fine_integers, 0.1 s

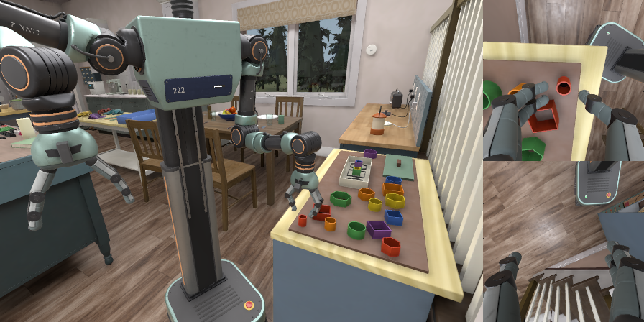R 363 -371 308, 0 0 -100, 0 100 0, 126, tips 0 -75 146, 12 74 147, -12 74 147. L 371 212 72, 0 0 -100, -92 -40 0, 45, tips 0 32 145, 12 -31 147, -12 -30 146. Base. Camera 849 -337 534, -78 51 -36, 56 83 -5
36284,-37060,30835,7,-31398,-44,12610,0,-7491,14558,1151,7365,14673,-1151,7366,14673,37117,21225,7244,-26200,17241,18,4508,0,3168,14514,1152,-3065,14653,-1151,-3036,14628,0,0,0

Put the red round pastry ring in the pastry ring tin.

36298,-36929,30870,7,-31395,-34,12610,0,-7487,14560,1151,7360,14675,-1152,7360,14675,37119,21338,7032,-26218,17242,-1,4520,0,3090,14510,1152,-3074,14652,-1151,-2978,14622,2,6,5
